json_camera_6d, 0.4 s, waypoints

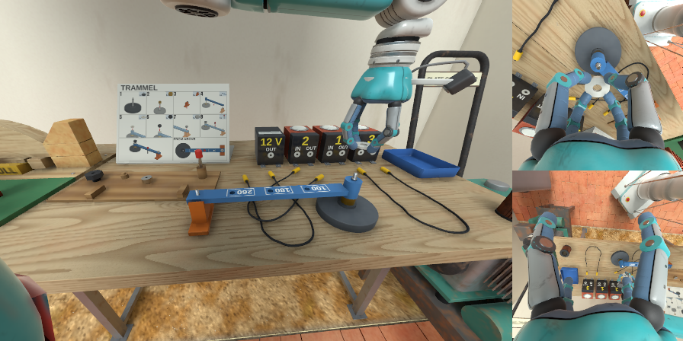R 420 -136 -37, 0 88 47, -81 -28 52, 126, tips 0 -73 123, 72 0 123, 0 72 123, -72 0 123. L 209 -53 330, 0 88 47, 12 47 -88, 29, tips 0 21 122, 21 0 122, 0 -22 123, -21 0 122. Base. Head 36 28. Camera 278, 0 -88 -47
{"right": {"position": [0.420, -0.136, -0.037], "rotation": [-0.587, 0.380, -0.715, -0.810, -0.276, 0.517], "gripper": 0.126, "thumb": [0.000, -0.073, 0.123], "index": [0.072, 0.000, 0.123], "middle": [0.000, 0.072, 0.123], "ring": [-0.072, 0.000, 0.123]}, "left": {"position": [0.209, -0.053, 0.330], "rotation": [0.993, -0.055, 0.109, 0.122, 0.468, -0.875], "gripper": 0.029, "thumb": [0.000, 0.021, 0.122], "index": [0.021, 0.000, 0.122], "middle": [0.000, -0.022, 0.123], "ring": [-0.021, 0.000, 0.122]}, "base": [0.000, 0.000, 0.000], "head": [0.627, 0.489]}

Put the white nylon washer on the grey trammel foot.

{"right": {"position": [0.419, -0.136, -0.037], "rotation": [-0.586, 0.379, -0.716, -0.810, -0.276, 0.517], "gripper": 0.126, "thumb": [0.000, -0.073, 0.123], "index": [0.072, 0.000, 0.123], "middle": [0.000, 0.072, 0.123], "ring": [-0.072, 0.000, 0.123]}, "left": {"position": [0.210, -0.033, 0.339], "rotation": [0.993, -0.057, 0.108, 0.122, 0.467, -0.876], "gripper": 0.014, "thumb": [0.000, 0.011, 0.118], "index": [0.006, 0.000, 0.116], "middle": [0.000, -0.006, 0.116], "ring": [-0.006, 0.000, 0.116]}, "base": [0.000, 0.000, 0.000], "head": [0.627, 0.488]}
